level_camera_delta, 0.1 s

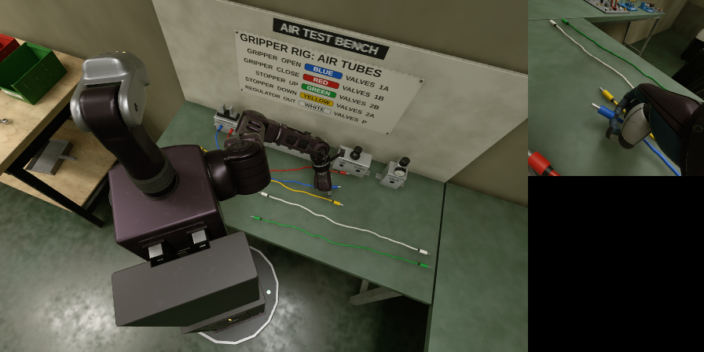R 264 1016 481, 36 92 13, -7 17 -98, 0, tips 15 29 91, 16 47 91, 5 37 55, -8 34 50, -18 33 45. Base. Camera 1046, 1 89 46, 100 -1 0

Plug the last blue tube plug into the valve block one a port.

R497484500506482497500t501505498i501496498m500500500r500501499l500501499 B500500500
